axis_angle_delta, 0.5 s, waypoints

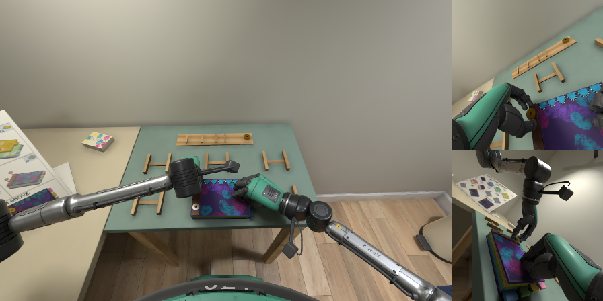R 361 -35 37, 35 55 -76, 39 65 65, 0, tips 14 49 122, 23 53 127, 4 51 126, -13 47 122, -27 49 109. L 398 90 50, 0 0 -100, -97 -25 0, 26, tips 15 -26 125, 24 -67 126, 6 -67 125, -10 -40 66, -21 -39 59. Base. Head 0 48. Camera 97 0 564, 64 0 -77, 0 -100 0

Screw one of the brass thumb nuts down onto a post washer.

right position: 0.0 -0.1 -0.9; rotation: -0.51 0.86 0.04 0.9; thumb: 0.2 -0.1 0.1; index: -0.2 -0.9 -0.3; middle: 0.1 -0.5 -0.2; ring: 0.0 0.0 0.0; little: 0.0 0.0 0.0
left position: 0.0 0.0 -0.1; rotation: 0.06 0.00 1.00 9.0; gripper: 2.4; thumb: 0.1 -0.2 -0.1; index: 0.0 0.3 -0.1; middle: 0.0 0.0 0.0; ring: 0.0 0.0 0.0; little: 0.0 0.0 0.0
base: 0.0 0.0 0.0
head: -0.2 -0.1
